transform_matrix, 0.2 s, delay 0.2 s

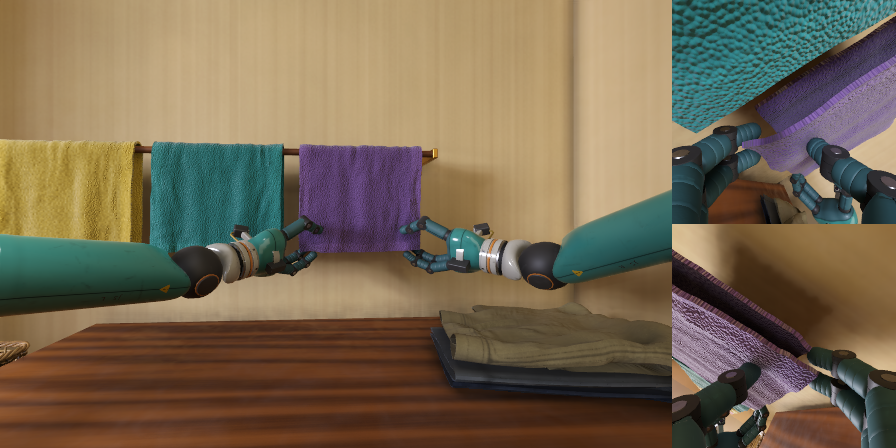R 807 -202 959, 74 66 12, 46 -38 -80, 39, tips 0 -28 145, 12 27 146, -12 28 146. L 798 -2 960, 72 -68 13, -47 -34 81, 38, tips 0 28 146, 12 -27 147, -12 -27 147. Base. Head -4 0. Camera 187 -6 994, 100 -7 0, -7 -100 0
right matrix: 0.485 0.464 0.741 0.807 -0.649 -0.377 0.661 -0.202 0.586 -0.801 0.118 0.959; gripper: 0.039; thumb: 0.000 -0.028 0.145; index: 0.012 0.027 0.146; middle: -0.012 0.028 0.146
left matrix: 0.507 -0.472 0.721 0.798 0.650 -0.340 -0.680 -0.002 0.566 0.814 0.134 0.960; gripper: 0.038; thumb: 0.000 0.028 0.146; index: 0.012 -0.027 0.147; middle: -0.012 -0.027 0.147
base: 0.000 0.000 0.000
head: -0.072 -0.001

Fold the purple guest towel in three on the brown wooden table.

right matrix: 0.485 0.464 0.741 0.801 -0.649 -0.377 0.661 -0.201 0.586 -0.802 0.118 0.960; gripper: 0.026; thumb: 0.000 -0.021 0.145; index: 0.012 0.022 0.146; middle: -0.012 0.023 0.146
left matrix: 0.502 -0.469 0.727 0.796 0.654 -0.343 -0.674 -0.001 0.566 0.813 0.135 0.961; gripper: 0.024; thumb: 0.000 0.020 0.146; index: 0.012 -0.020 0.147; middle: -0.012 -0.020 0.147
head: -0.073 0.001
